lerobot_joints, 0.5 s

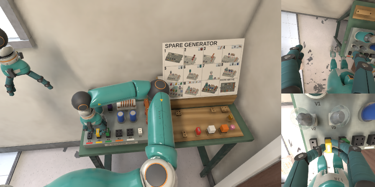R joints 120 44 -68 117 -79 97 15, 381 -18 902, 0 -5 -100, -8 -100 5, 9, tips 0 -12 143, 12 14 146, -12 14 145. L joints 147 71 -84 85 -62 109 -40, 507 215 1110, 0 0 -100, 0 -100 0, 126, tips 0 75 145, 12 -74 147, -12 -74 147. Torso joints 361. Base. Camera -43 -159 1621, 65 -10 -75, -17 -99 -1
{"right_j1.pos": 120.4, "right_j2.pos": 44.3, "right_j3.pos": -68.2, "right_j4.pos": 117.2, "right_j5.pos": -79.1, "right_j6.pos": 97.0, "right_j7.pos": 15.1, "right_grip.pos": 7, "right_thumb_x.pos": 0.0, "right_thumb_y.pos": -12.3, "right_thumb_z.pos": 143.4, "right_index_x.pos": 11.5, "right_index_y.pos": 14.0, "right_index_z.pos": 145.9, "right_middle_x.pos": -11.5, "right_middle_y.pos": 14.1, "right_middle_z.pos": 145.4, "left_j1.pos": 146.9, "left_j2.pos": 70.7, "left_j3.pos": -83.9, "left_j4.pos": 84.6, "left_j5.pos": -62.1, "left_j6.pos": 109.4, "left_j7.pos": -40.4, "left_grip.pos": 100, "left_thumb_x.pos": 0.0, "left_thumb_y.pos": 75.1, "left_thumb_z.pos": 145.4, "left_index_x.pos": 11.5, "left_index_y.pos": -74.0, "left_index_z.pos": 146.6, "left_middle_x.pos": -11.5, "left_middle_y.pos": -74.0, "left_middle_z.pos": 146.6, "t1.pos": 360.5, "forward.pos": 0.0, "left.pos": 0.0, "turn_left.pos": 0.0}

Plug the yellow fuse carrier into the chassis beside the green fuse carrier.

{"right_j1.pos": 121.5, "right_j2.pos": 44.7, "right_j3.pos": -67.0, "right_j4.pos": 116.8, "right_j5.pos": -77.4, "right_j6.pos": 97.9, "right_j7.pos": 14.9, "right_grip.pos": 15, "right_thumb_x.pos": 0.0, "right_thumb_y.pos": -17.7, "right_thumb_z.pos": 144.1, "right_index_x.pos": 11.5, "right_index_y.pos": 17.9, "right_index_z.pos": 146.2, "right_middle_x.pos": -11.5, "right_middle_y.pos": 18.0, "right_middle_z.pos": 145.8, "left_j1.pos": 146.9, "left_j2.pos": 70.7, "left_j3.pos": -83.9, "left_j4.pos": 84.7, "left_j5.pos": -62.1, "left_j6.pos": 109.4, "left_j7.pos": -40.3, "left_grip.pos": 100, "left_thumb_x.pos": 0.0, "left_thumb_y.pos": 75.1, "left_thumb_z.pos": 145.4, "left_index_x.pos": 11.5, "left_index_y.pos": -74.0, "left_index_z.pos": 146.6, "left_middle_x.pos": -11.5, "left_middle_y.pos": -74.0, "left_middle_z.pos": 146.6, "t1.pos": 360.7, "forward.pos": 0.0, "left.pos": -0.1, "turn_left.pos": 0.0}
